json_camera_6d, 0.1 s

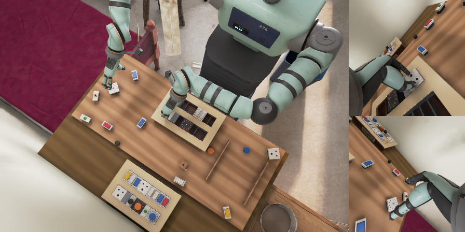R -230 -152 1001, 0 25 97, -55 81 -20, 81, tips 13 -10 103, 18 89 104, 3 90 105. L -25 -16 1052, 0 25 97, 55 -81 21, 11, tips 13 -23 104, 13 -56 105, 5 -36 62. Base. Camera 1107, 0 -24 -97
{"right": {"position": [-0.230, -0.152, 1.001], "rotation": [0.834, 0.535, -0.136, -0.552, 0.809, -0.205], "gripper": 0.081, "thumb": [0.013, -0.010, 0.103], "index": [0.018, 0.089, 0.104], "middle": [0.003, 0.090, 0.105]}, "left": {"position": [-0.025, -0.016, 1.052], "rotation": [-0.836, -0.531, 0.138, 0.549, -0.810, 0.206], "gripper": 0.011, "thumb": [0.013, -0.023, 0.104], "index": [0.013, -0.056, 0.105], "middle": [0.005, -0.036, 0.062]}, "base": [0.000, 0.000, 0.000]}

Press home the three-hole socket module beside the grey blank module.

{"right": {"position": [-0.231, -0.152, 1.001], "rotation": [0.834, 0.535, -0.136, -0.552, 0.809, -0.205], "gripper": 0.081, "thumb": [0.013, -0.010, 0.103], "index": [0.018, 0.089, 0.104], "middle": [0.003, 0.090, 0.105]}, "left": {"position": [-0.025, -0.014, 1.061], "rotation": [-0.836, -0.531, 0.138, 0.549, -0.810, 0.206], "gripper": 0.011, "thumb": [0.012, -0.023, 0.105], "index": [0.013, -0.055, 0.105], "middle": [0.005, -0.036, 0.063]}, "base": [0.000, 0.000, 0.000]}
